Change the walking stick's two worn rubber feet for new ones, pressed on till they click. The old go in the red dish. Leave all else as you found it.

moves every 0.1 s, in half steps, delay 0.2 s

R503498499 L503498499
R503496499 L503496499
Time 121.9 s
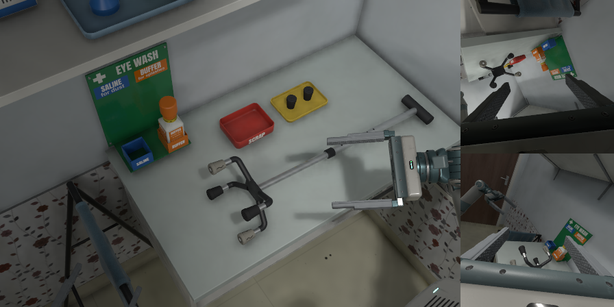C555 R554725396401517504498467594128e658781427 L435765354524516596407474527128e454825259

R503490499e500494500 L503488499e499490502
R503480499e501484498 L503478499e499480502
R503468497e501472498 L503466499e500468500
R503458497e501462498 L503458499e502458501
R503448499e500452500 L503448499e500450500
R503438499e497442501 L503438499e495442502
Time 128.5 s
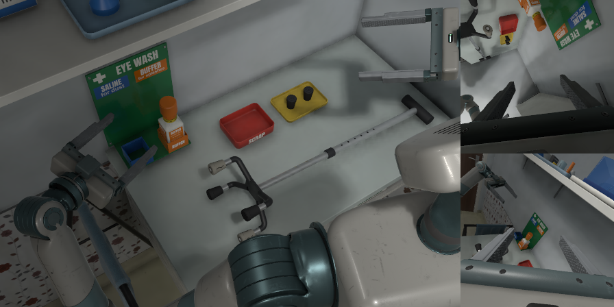C555 R566678437407531522509461592096e678723434 L451714413548520585421469553094e448767314

R494632523509492469500 L560600469495514513500e568538459
R495632519509492469490 L560600469495514513489e571534458
R497632514507494469500 L562602470495514513500e571532458
R498632512507494469491 L562600470497514514490e571530458
R497632508508494471500 L560602469497512514500e571526458
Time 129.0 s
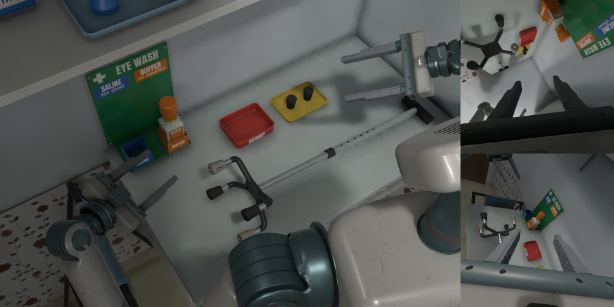C555 R564709444416552519492455589077e680734428 L465739406554528579430463561073e467778304

R497632508508492471492 L560602469495512513492e571522458
R498632506508492471500 L560602469494512515500e571516458
R499632504507492470500 L560600469495514513500e568512459
R497632501507492470500 L560600471495512513500e568510459
R497632501508494471500 L558602470495512513500e568508461
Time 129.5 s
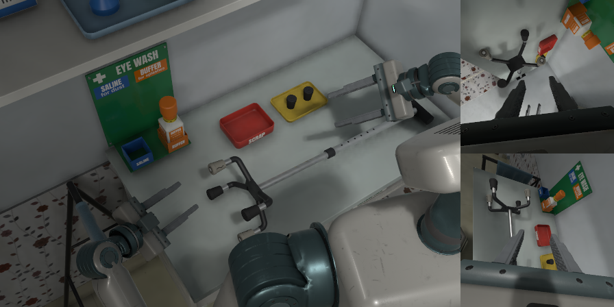C555 R563735446427566518479453586060e680740424 L477759400558535574439459568055e480782296

R498632499509494469500 L559602468497512514500e565504462
R498630499509494469500 L559600468497514514500e564502464
R497628501508492471500 L558600470495514513500e561500467
R497624503508492471500 L555594471495512513500e556498469
R497604501506494477500 L547578477496510511500e545498476
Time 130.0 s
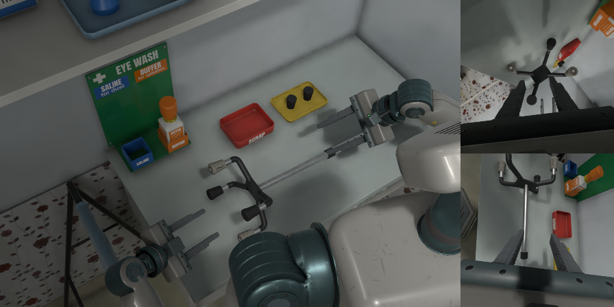C555 R562764446442580518464455582060e676747420 L489781394561543567450455574055e495784286

R498578499505496481500 L535558481497508509500
R500544500 L519534488
hold
hold
hold
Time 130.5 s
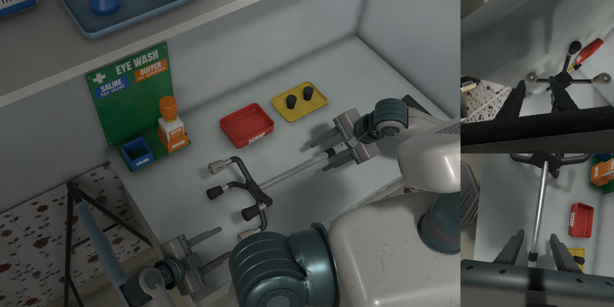C555 R562783447454587520455458579060e671753418 L497796390562548562458454578055e504783281

hold
hold
hold
R501496498 L501496498
R501494496
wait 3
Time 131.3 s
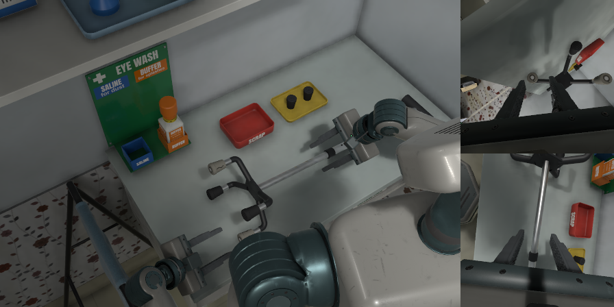C555 R562783447454587520455458579060e671753419 L497795390562549562458454578055e504783281

R493510502
R486524503500500500497
R476544506
R471556510500500500493
R468560512
R469558510500500500496
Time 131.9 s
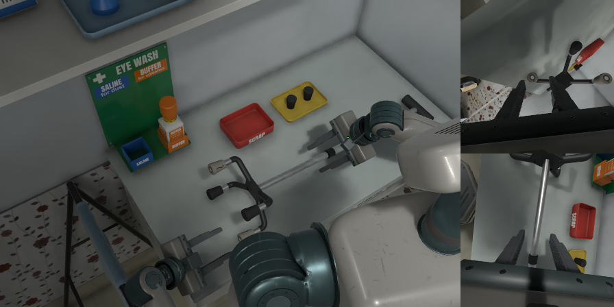C555 R560786448454587519454458579057e669754418 L497795390562549562458454578055e504783281

R476548508
R480538508
R488522504
hold
hold
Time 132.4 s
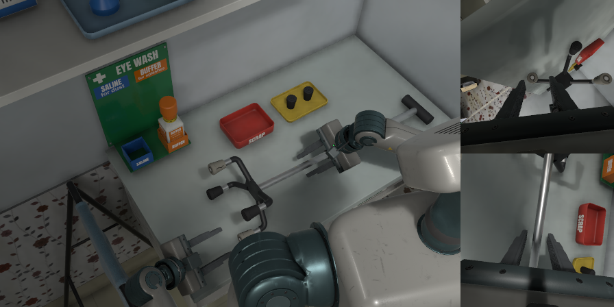C555 R553798450454587519454459579046e664758416 L497795390562549562458454578055e504783281

R501500498502500501460
R501498498502500501460
R501498498500500500460
hold
hold
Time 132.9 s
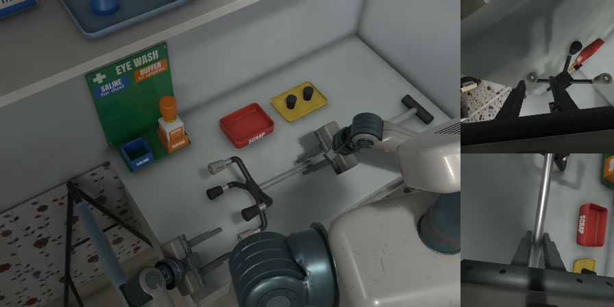C555 R553800451454587520454458578018e663759416 L497795390562549562458454578055e504783281

hold
R503488499499500502500
R503480499499500504500
R503470499496500505500
R503466499495500507500
R503474499 L501498496
R503480499
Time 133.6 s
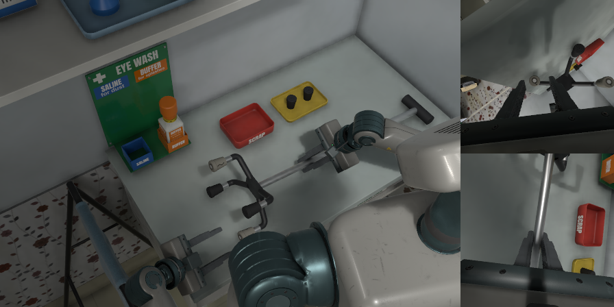C555 R553797451452586518455459579018e665758416 L497795390562549562458454578055e504783281

hold
hold
hold
L518502509
L535506521500500500496
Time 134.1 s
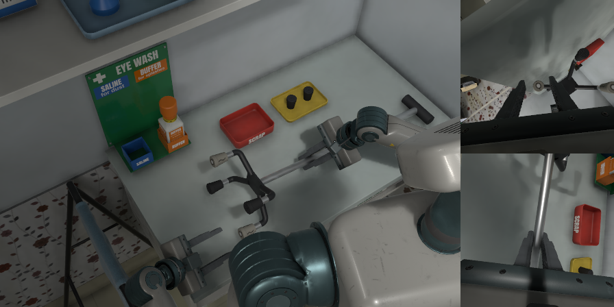C555 R553795451451585517456459580018e665757416 L497795390562549562458454578055e504783281

L556510533
L565512539502498501497
L563510538e548514531
L552506532e543512529
R501492496 L534502519500500500500
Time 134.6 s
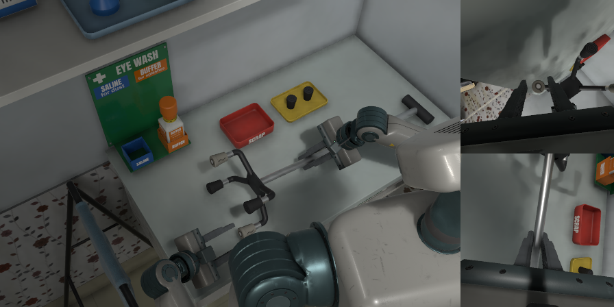C555 R553795451451585517456459580018e665758416 L507797396561548562458453578048e509785284

hold
hold
L501498498500500500460
L501498498500500500460
L501498498500500500464
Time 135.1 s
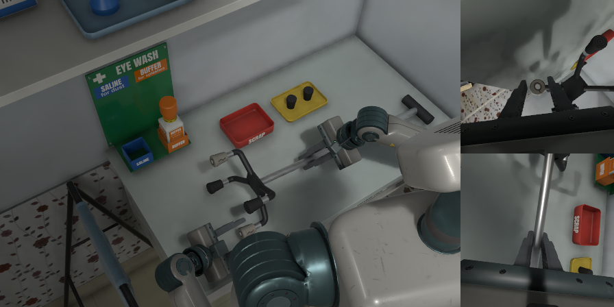C555 R553795451451585517456459580018e665758417 L512798399561548563457453578048e515786287

hold
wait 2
L491498490
L480496484
R503494499503500499500 L468494478
L459494472
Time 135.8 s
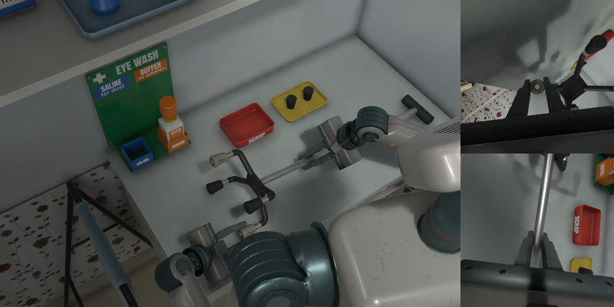C555 R552795450451585517456459580018e665758417 L511798399561548563458453578030e514786287

L454494468
L449492464
L457490467
L468494476
L480496484
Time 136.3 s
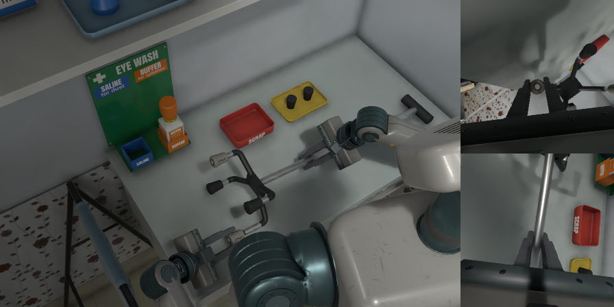C555 R553795451451585517456458579018e665757417 L503797393561548563457453578030e508784283

hold
hold
hold
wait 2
L497482509500504506500e484506522
L491464524501508513500
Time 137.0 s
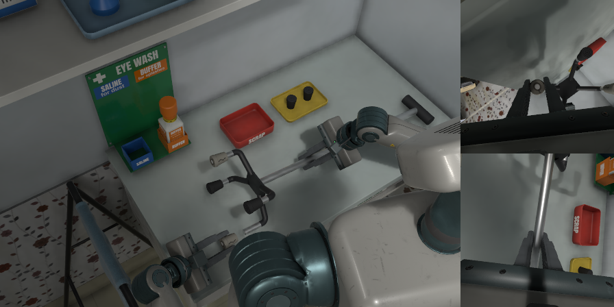C555 R553795451451585517456458579018e665758416 L500796392561549563457453578030e506784281

L486438544502516522500
L482422560502520530500
L486412567502524535500
L492410569503524537500e357486616
R503494499 L503412567503526537500e347466614
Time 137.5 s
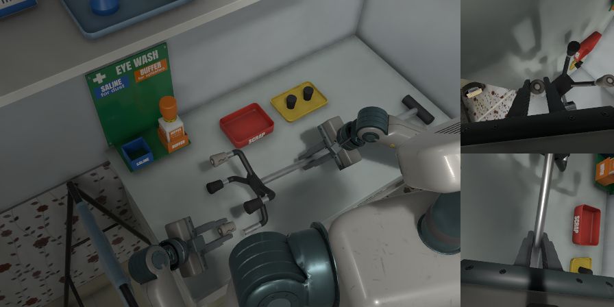C555 R553795451451585517456458579018e665758416 L498788398560555558469449580030e495785290

L513416562503526537500e337444613
L525424560503526537500e350432619
L534432557504526536500e369424631
L545440557504526536500e399426642
L552448555501526537500e415420650
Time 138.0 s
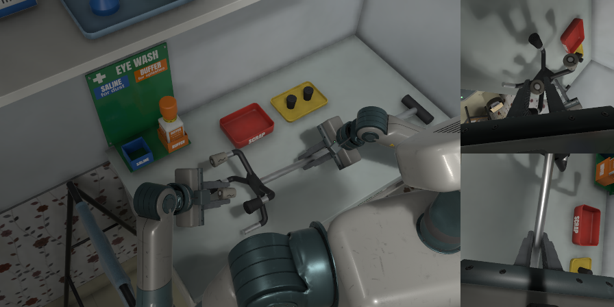C555 R553795451451585517456458579018e665758416 L499770413552570548500443582030e463777316

L558456556503524537500e435414655
L563466555503526537500e451410657
L567478556503526537500e473414654
L568488559501526537500e493418651
L565498562501526537500e509420644
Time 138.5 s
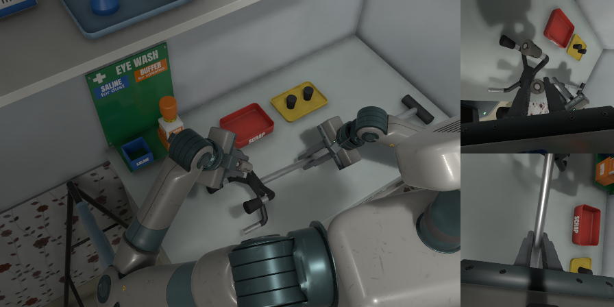C555 R553795451451585517456458579018e665758416 L511759427537584541534447577030e444756355

L561508567501526537500e517420632
L550520572503526537500e527430617
L539528578503526537500e542448601
L527538584503526537500e550468584
L513546592503526537500
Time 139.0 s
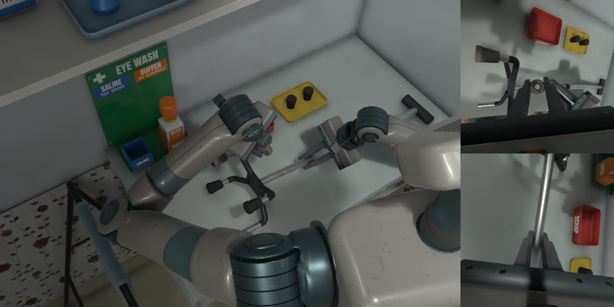C555 R553795451451585517456458579018e665758416 L524761442519591537562460568030e448740382

L496554599503526537500
L481558604504524536500
L465560607502524535500
L454560607503522533500
L445558603503520531500e522480532
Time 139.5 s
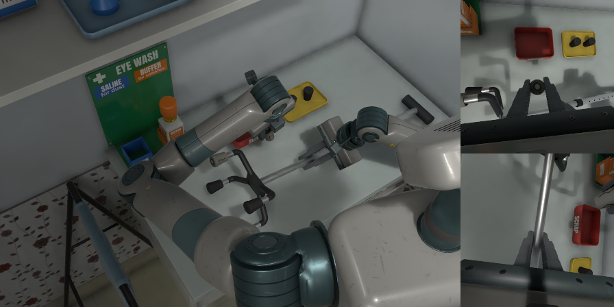C555 R553795451451585517456458579018e665758416 L524772463500593536582479553030e458736395

L443556598505518527500e520482527
L448546583503516520500
L458534561503512516500
L474518535503508510500
hold
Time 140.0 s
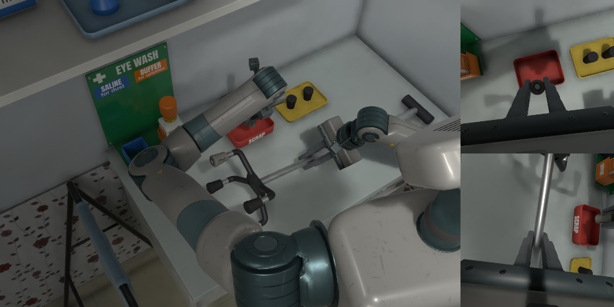C555 R553795451451585517456458579018e665758416 L513785485486591538591497541030e462732401

hold
hold
hold
hold
L500512496
L500528496
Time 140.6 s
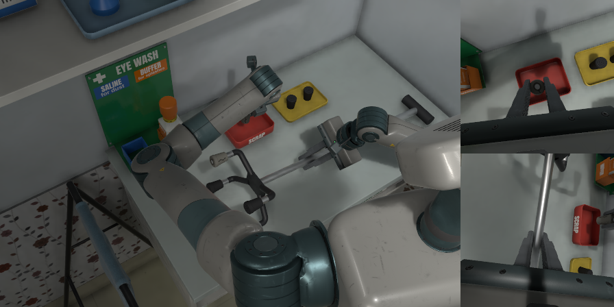C555 R553795451451585517456458579018e665758416 L511786488484591539592499539030e462732401

L498546493
L500556494500498500500
L500558496
L500552496
L501538496
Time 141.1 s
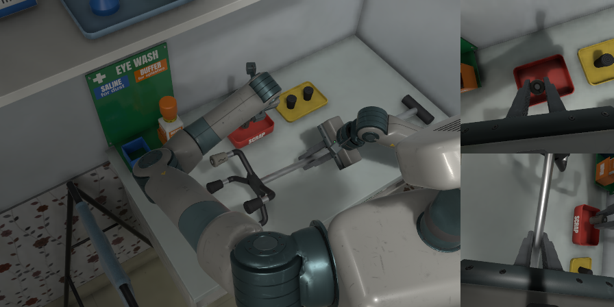C555 R553795451451585517456458579018e665758416 L511795488484591539592499540030e464737399

L501524496500500500514
hold
L501502498
hold
hold
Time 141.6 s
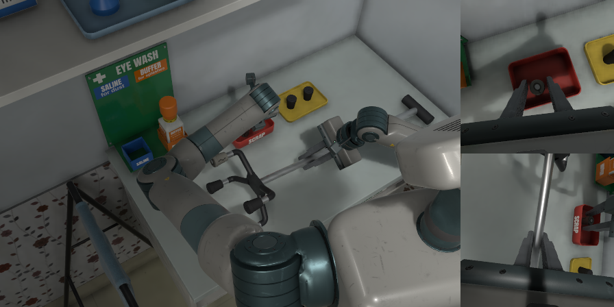C555 R553795451451585517456458579018e665758416 L511802487484591539592500540044e465739398

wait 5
L499496497
hold
hold
hold
L501476496
L503452499500502500500e493476512
L516428510500504500500e499462525
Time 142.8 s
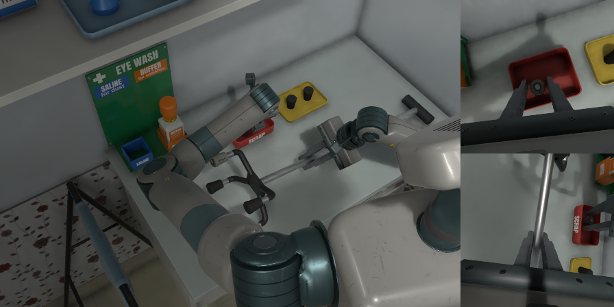C555 R553795451451585517456458579018e665758416 L511802487484591539592500540044e465739398

L534422523500508500504
L564440545502516501500
L591466565502522501506
L606488577502526501500
L612494584502528501500
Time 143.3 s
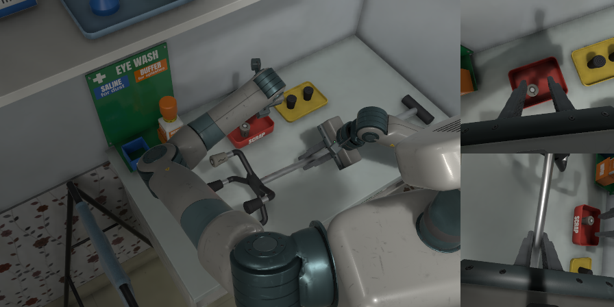C555 R553795451451585517456458579018e665758416 L518789493486591540594499534050e470732405

L613496582502528501500e609472557
L610496579504528501500
L593494566504524501500
L571496550503518499500
L541496528503510499500
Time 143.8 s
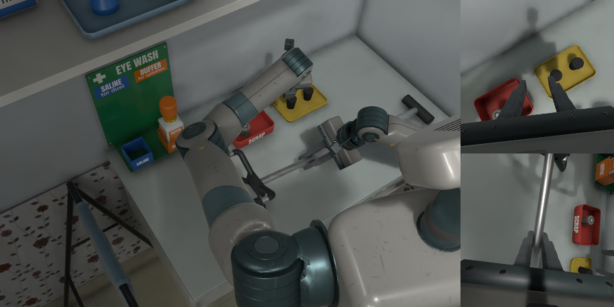C555 R553795451451585517456458579018e665758416 L541788510494590542599500514050e493727417

hold
L504496501
hold
hold
hold
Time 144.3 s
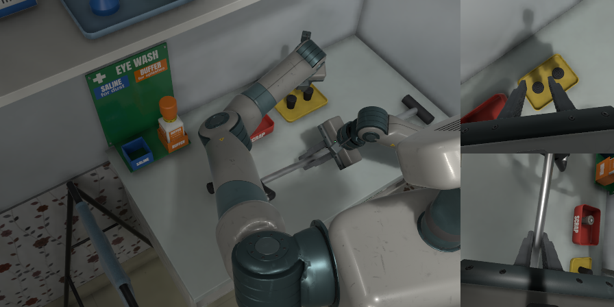C555 R553795451451585517456458579018e665758416 L549788516496590543600500508050e498726419

L498514495
L496530494
L496548494
L498554495
L500554496
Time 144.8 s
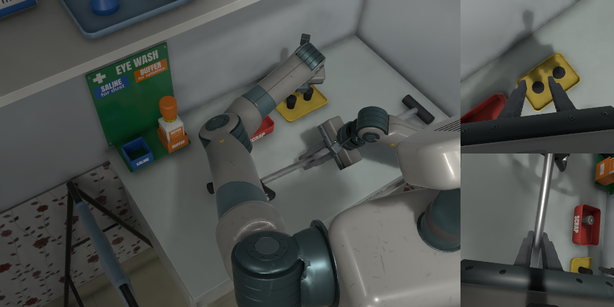C555 R553795451451585517456458579018e665758416 L549791515497590544600500508050e499727418

L500544496
L500528496
hold
hold
L499496497500500500474
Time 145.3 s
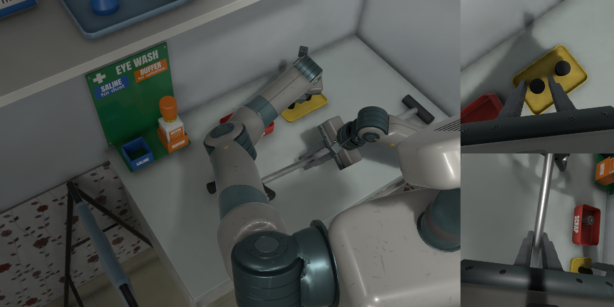C555 R553795451451585517456458580018e665758416 L549802515497590544600500508050e501732416

hold
hold
hold
hold
hold
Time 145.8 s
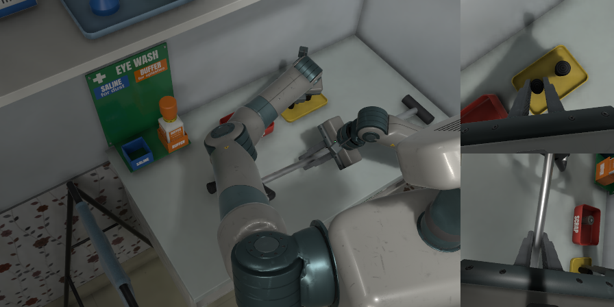C555 R553795451451585517456458579018e665758416 L548802515497590543600500508026e502732416

L500476496502500501497
L498450493e486478508
L497418480500496496500e465468508
L495398462498492489497
L490394435494486481497
L486398412494480475497
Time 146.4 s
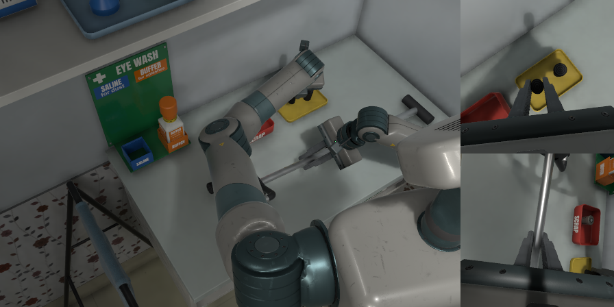C555 R553795451451585517456458579018e665758416 L548793514497590544600499509026e498729417

L480408397493476472497
L476414391492476469497
L470418389493474468497e411510457
L467422388491474467497
L459428387491474467500
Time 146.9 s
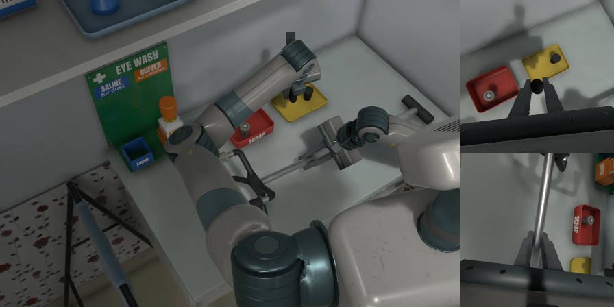C555 R553795451451585517456458579018e665758416 L544771493509591541594478527026e476729410

L454432387491474467497
L446440386491472467500
L441444387492472465500
L436454385490472464497
L433462386490472464500
